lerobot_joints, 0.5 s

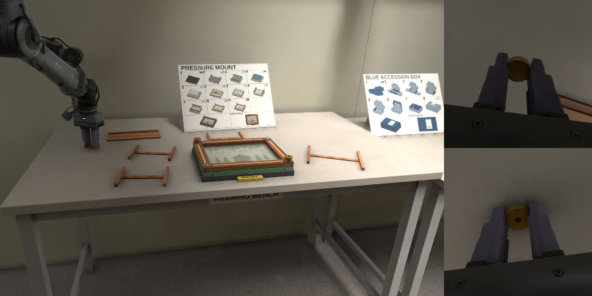R joints -4 3 -41 68 0 -64 11, 274 -42 15, 0 0 -100, -50 87 0, 26. L joints -12 7 -13 90 -20 -76 -72, 328 182 97, 0 0 -100, 96 -26 0, 24. Torso joints 731. Base. Camera -181 -1235 485, 63 68 -37, 74 -67 3
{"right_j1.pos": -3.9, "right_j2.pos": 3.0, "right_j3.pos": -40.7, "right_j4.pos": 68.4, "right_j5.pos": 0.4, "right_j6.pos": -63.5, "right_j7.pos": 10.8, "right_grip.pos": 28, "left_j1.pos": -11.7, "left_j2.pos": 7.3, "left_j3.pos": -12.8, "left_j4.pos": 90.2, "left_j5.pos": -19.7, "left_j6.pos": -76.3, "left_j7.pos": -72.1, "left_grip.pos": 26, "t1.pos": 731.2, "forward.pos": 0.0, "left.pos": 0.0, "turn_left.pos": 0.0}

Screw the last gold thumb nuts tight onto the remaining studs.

{"right_j1.pos": -8.6, "right_j2.pos": 7.2, "right_j3.pos": -40.5, "right_j4.pos": 89.1, "right_j5.pos": 0.6, "right_j6.pos": -78.0, "right_j7.pos": 10.7, "right_grip.pos": 0, "left_j1.pos": -14.2, "left_j2.pos": 4.5, "left_j3.pos": -8.6, "left_j4.pos": 99.2, "left_j5.pos": -23.1, "left_j6.pos": -84.0, "left_j7.pos": -72.8, "left_grip.pos": 0, "t1.pos": 731.2, "forward.pos": 0.0, "left.pos": 0.0, "turn_left.pos": 0.0}
